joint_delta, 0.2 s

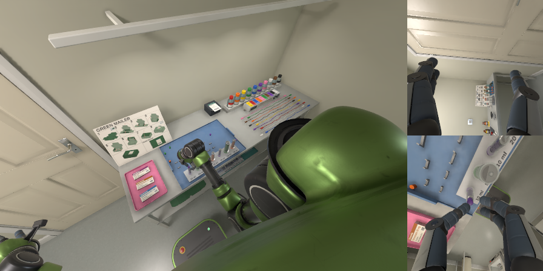R joints -5 -6 121 15 -84 152, 446 -169 146, -6 -8 -99, -81 -57 10, 17, tips 0 -18 146, 12 16 146, -12 16 147. L joints 34 -12 143 0 -80 0, 467 483 388, 83 56 0, 0 0 -100, 126, tips 0 75 145, 12 -74 147, -12 -74 147. Torso joints 750. Base. Head -33 52. Camera 96 -40 899, 52 -34 -78, -55 -84 0

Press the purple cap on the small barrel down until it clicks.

R526486505533507482501t500501500i500500500m500500500 B500500500
